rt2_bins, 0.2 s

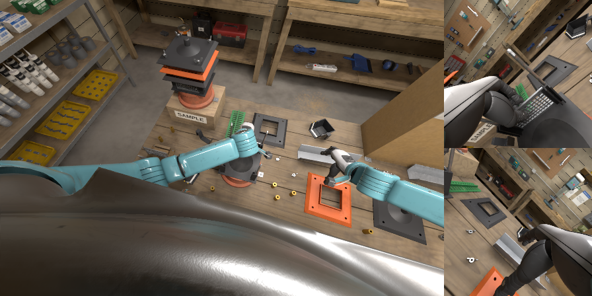R 428 -298 153, 7 1 -100, 99 9 7, 96, tips 15 -12 123, 21 106 124, 4 106 125. L 457 27 151, 8 7 -99, -99 -7 -8, 3, tips 17 -36 124, 24 -53 125, 6 -55 125. Base. Camera 89 18 757, 45 13 -88, 27 -96 0

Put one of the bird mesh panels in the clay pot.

0 128 128 128 128 128 128 0 128 128 128 128 128 128 128 128 128 128 128 139 128 128 128 238 128 130 128 128 127 128 128 125 128 128 128 128
